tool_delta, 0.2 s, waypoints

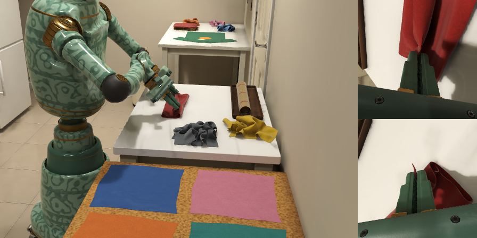R 1 582 1546, 71 71 -6, -56 51 -65, 3. L -6 602 1769, 74 67 -5, -66 74 12, 3. Base. Camera 1461, 1 38 92, 100 -2 0

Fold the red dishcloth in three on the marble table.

R506492506498497500503 L500500500500500500503 B500500500
